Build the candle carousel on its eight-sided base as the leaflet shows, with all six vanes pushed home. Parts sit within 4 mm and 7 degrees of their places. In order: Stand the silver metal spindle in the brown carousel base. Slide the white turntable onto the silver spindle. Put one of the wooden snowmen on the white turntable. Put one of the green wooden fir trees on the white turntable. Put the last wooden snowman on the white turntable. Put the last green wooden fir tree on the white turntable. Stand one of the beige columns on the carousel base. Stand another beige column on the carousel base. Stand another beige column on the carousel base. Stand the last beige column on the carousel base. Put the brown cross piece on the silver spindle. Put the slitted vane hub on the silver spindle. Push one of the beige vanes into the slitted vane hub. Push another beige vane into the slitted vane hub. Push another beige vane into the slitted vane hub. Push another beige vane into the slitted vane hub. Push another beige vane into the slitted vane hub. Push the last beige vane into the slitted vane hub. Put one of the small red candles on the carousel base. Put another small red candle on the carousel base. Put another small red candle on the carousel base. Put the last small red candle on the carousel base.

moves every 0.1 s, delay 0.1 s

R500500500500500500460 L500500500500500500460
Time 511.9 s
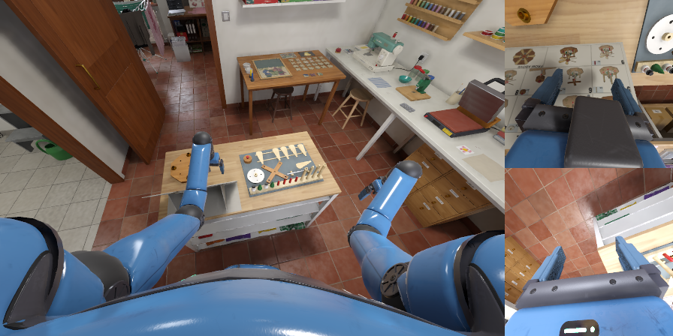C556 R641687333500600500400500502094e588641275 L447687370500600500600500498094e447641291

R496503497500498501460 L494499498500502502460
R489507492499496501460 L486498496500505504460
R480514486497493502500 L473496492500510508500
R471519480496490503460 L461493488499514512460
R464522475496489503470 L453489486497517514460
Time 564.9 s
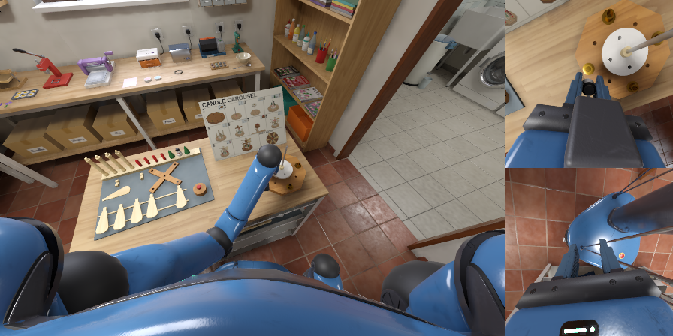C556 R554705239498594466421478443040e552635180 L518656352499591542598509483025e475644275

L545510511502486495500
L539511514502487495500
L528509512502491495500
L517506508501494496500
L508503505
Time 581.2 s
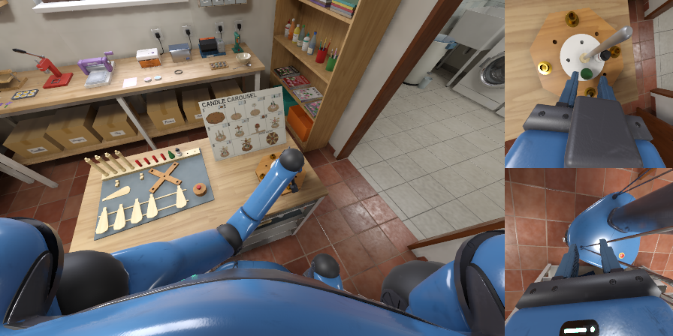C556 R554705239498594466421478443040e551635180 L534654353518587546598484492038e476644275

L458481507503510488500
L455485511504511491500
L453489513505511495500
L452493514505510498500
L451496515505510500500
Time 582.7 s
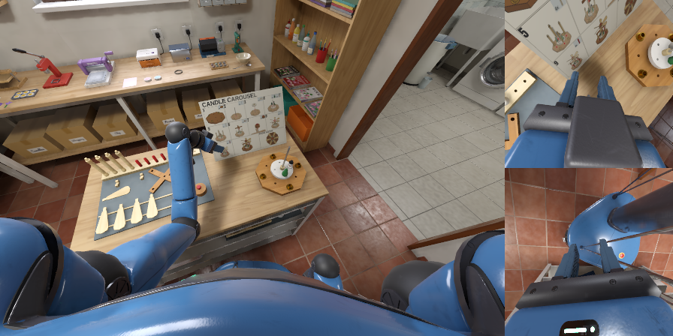C556 R554705239498594466421478443040e552635180 L455645376535581547579501438038e441644286

L450505517501505510500
L451507517500505509500
L451509517499504507500
L451510517498503505500
L453514516497502503500
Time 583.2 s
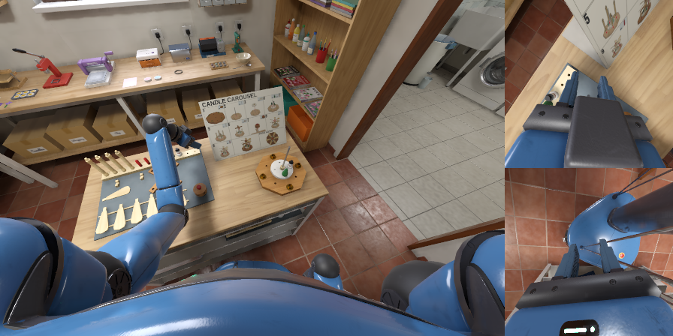C556 R554705239498594466421478443040e552635180 L427649386527586544571513431038e430637294

L455518514495501501500
L461523511494500498500
L468526508495499496500
L480523503496499496500
L491516499497499497500
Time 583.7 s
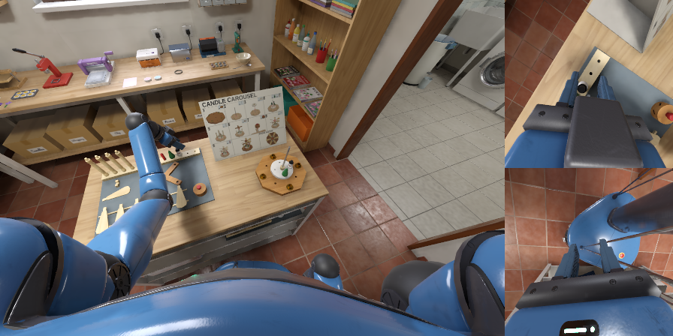C556 R554705239498594466421478443040e552635180 L406661392530589535570504429038e420628300

L497508498498499498500
L499503499
hold
hold
hold
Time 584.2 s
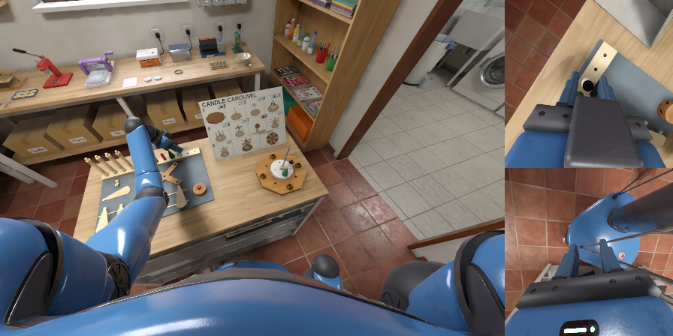C556 R554705239498594466421478443040e552635180 L405664391532589533571501430038e419628301

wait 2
L500505500
L500511500500499500500
L501515499
L501515500
L500514500
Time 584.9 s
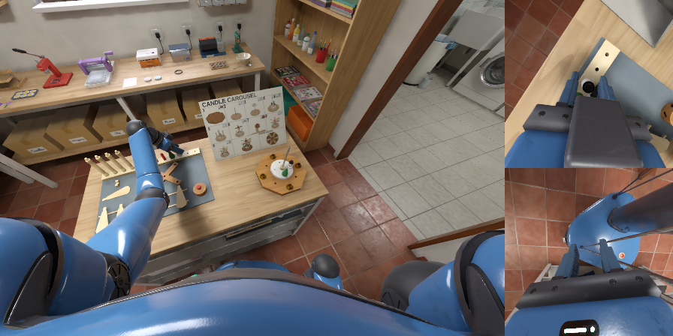C556 R554705239498594466421478443040e552635180 L405669391532589533572501430038e419629300

L500511500
L500506499
hold
hold
L500499500500500500462
hold
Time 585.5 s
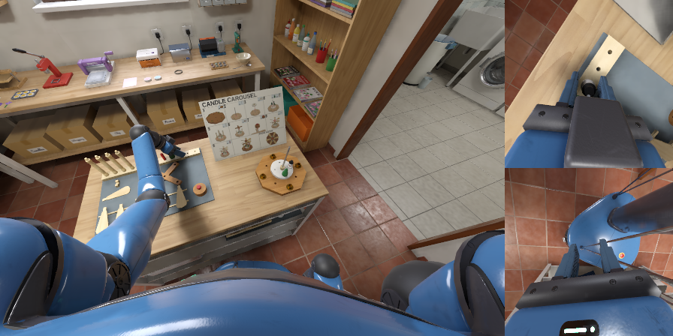C556 R554705239498594466421478443040e552635180 L405673391532589533572501430038e420630299

hold
hold
hold
hold
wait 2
L500490500
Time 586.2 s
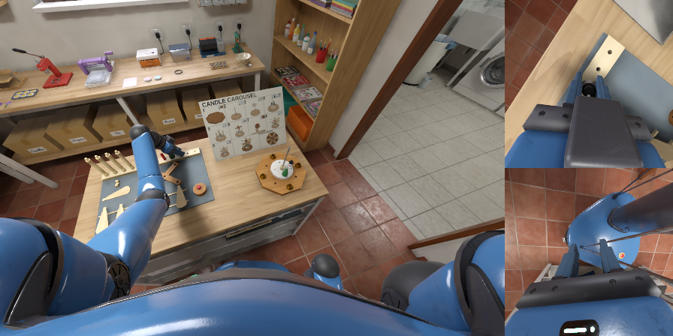C556 R554705239498594466421478443040e552635180 L405673391532589533572500430025e420630299

L502480500
L509478498
L519481495501500499500
L534486491501501499500
L546490488501502500500
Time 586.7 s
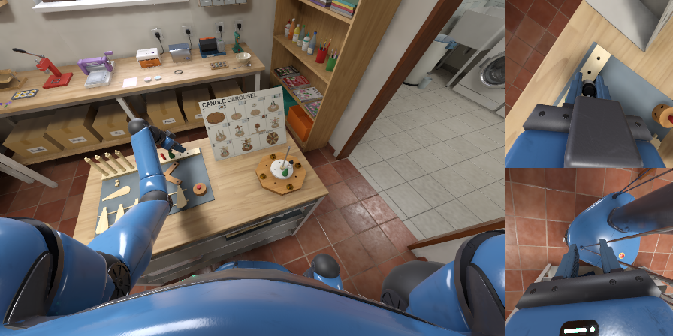C556 R554705239498594466421478443040e552635180 L413663389532588534571501430025e424633297

L552493487501503501500
L553496487501504500500
L553498488501505500500
L553498488501506500500
L553499488500507501500
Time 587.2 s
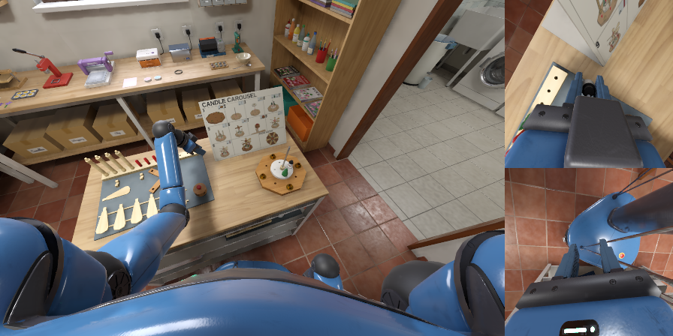C556 R554705239498594466421478443040e552635180 L442661382533588534566504425025e437641290

L553499488500508501500
L554498488500508501500
L554498489500508501500
L553498490500508501500
L553497490500508501500
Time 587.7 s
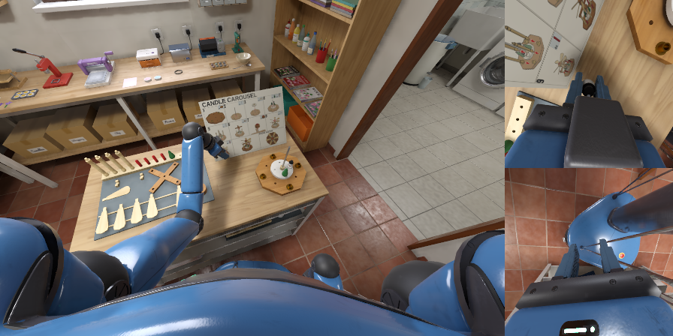C556 R554705239498594466421478443040e552635180 L472660376536589529554506416025e448643288

L553497490500508502500
L554498490500508502500
L553499490499507501500
L553499489499506501500
L553500488500506501500
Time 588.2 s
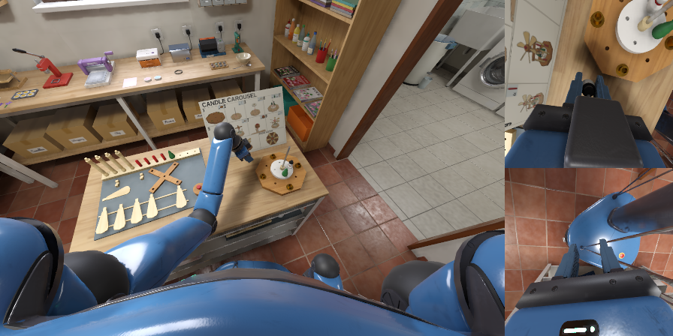C556 R554705239498594466421478443040e552635180 L502659371536590523541506409025e460642288

L553502487500506501500
L550503487499504501500
L545503488499503501500
L533503491499502500500
L520502494
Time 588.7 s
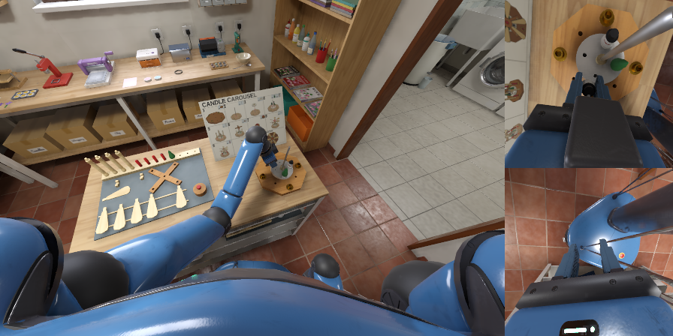C556 R554705239498594466421478443040e551635180 L527661365536592519534506406025e471639288

L510501497
L504500499
hold
hold
hold
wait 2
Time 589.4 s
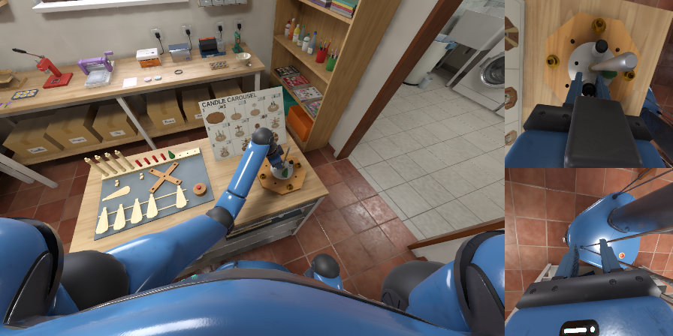C556 R554705239498594466421478443040e552635180 L530661364536591519535506406025e473638288

L500503499500501500500
L500505498
L499506499
L499505500
L500505500
L500505500
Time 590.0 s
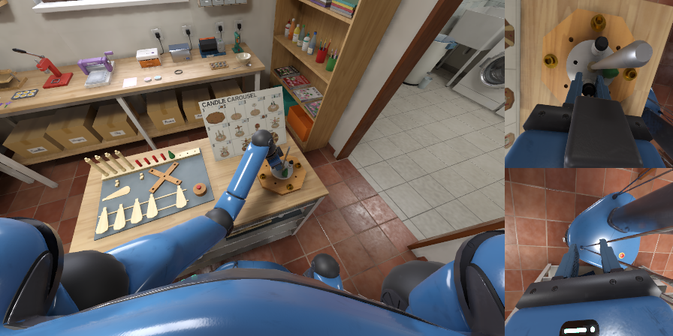C556 R554705239498594466421478443040e552635180 L529664363536591518534506406025e472639287

L500506500
L499506500
L499505500
L499504500
L500503500
